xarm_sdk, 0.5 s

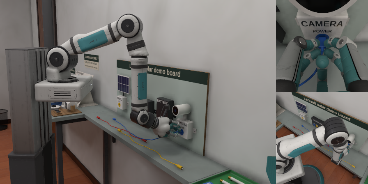R 614 51 103, 75 47 -47, -1 -70 -72, 19, tips 0 -20 147, 19 -7 146, 7 9 144, 13 -17 93, -10 -3 143. Base. Camera 415 -1256 567, 0 98 -19, 100 0 1
arm.set_servo_cartesian([613.7, 50.8, 103.2, -123.2, -31.2, -39.0])
arm.set_gripper_position(102)
arm.move_thumb(0.0, -20.0, 146.9)
arm.move_index(19.2, -6.5, 146.3)
arm.move_middle(7.2, 9.1, 143.7)
arm.move_ring(12.6, -16.7, 93.4)
arm.move_little(-9.9, -3.2, 142.6)
base.move(0.0, 0.0, 0.0)

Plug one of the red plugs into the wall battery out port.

arm.set_servo_cartesian([612.9, 50.2, 103.5, -123.2, -31.2, -39.0])
arm.set_gripper_position(130)
arm.move_thumb(0.0, -20.1, 147.0)
arm.move_index(19.7, -6.8, 146.8)
arm.move_middle(11.5, 16.2, 145.7)
arm.move_ring(12.6, -16.6, 93.3)
arm.move_little(-17.7, -6.0, 145.6)
base.move(-0.3, -0.2, 0.0)
